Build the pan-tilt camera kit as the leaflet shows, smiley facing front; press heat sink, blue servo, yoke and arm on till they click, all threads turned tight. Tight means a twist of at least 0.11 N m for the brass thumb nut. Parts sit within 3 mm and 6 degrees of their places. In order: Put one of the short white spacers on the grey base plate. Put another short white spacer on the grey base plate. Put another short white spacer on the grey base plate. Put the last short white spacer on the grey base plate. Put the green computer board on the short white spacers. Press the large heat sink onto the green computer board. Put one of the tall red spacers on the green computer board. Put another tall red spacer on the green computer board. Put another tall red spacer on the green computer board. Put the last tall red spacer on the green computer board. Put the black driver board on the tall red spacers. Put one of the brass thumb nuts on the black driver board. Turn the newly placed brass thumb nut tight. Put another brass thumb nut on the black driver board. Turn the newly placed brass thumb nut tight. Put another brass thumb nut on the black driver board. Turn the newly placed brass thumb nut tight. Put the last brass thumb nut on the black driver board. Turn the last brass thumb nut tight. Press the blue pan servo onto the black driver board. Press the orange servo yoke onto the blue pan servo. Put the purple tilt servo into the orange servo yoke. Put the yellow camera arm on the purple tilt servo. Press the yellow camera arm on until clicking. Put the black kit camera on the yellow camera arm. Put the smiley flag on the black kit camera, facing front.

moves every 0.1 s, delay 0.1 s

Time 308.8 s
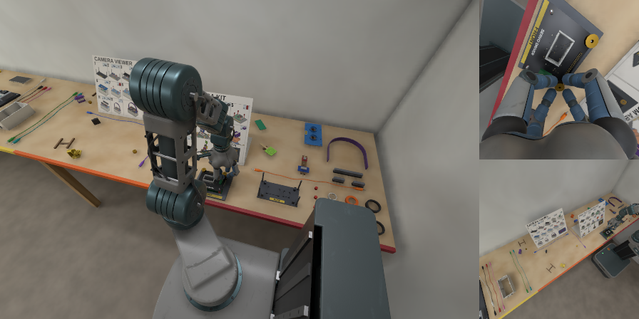C551 R484672374500600501549499587021t500483655i521500657m500522658r480500657e468550331 E426550

Rt500494502
hold
hold
R499491499t500496503i498500501m500496500r502500501
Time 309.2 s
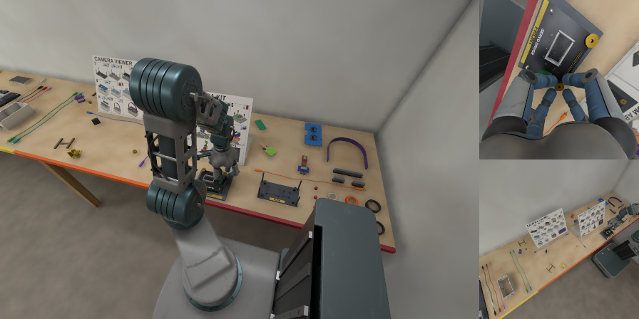C551 R484672374500600501549499587022t500482655i521500657m500522658r480500657e468551331 E426550

R499483499499496500500t500500503i496500501m500495500r504500501
R499485500500475500500t500503501m500495500
R500494501500453500500t500506500i495500500m500495500r505500500
R500500501500441500500t500504498i496500498m500497498r504500498e498500500
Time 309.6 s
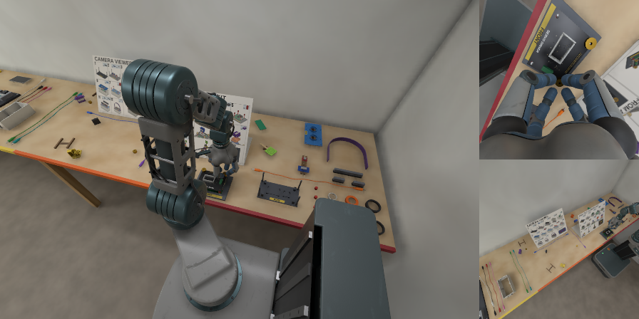C550 R484667374500600500527500596017t500482658i518500658m500518658r483500658e467549327 E426550

R500500500500439500500t500506497i491500496m500492496r509500496
R499500499500438500500t500502499i497500499m500497499r503500499
R501500500500438500500t500505498i493500497m500493497r507500497e500500500
R501500501500438500500t500507497i490500495m500490495r510500495
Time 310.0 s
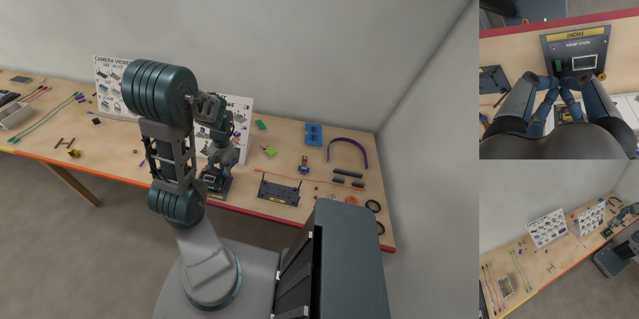C550 R484667374500600500452500588007t500487656i512500656m500513655r488500656e467549327 E426550

R499500500500438500500t500508496i488500493m500488493r512500493e499500500
R500500500500438500500t500501500i498500499m500497499r503500499
R500500500500438500500t500498501i502500501m500502501r498500501e499500500
R500500500501438500500t500499500i500500501m500500501r501500500
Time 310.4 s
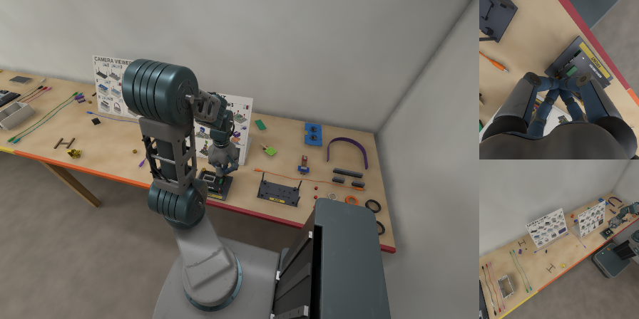C551 R484667374500600500400500506005t500488656i511500655m500512655r490500656e467549327 E426550

R500500500501439500500i499500500m500499500e498500500
R501500500500439500500t500502499i496500498m500496498r504500498
R499501500500442499500t500506497i491500495m500491495r510500495
R500507500500463500500t500501500i499500499m500499499r502500499
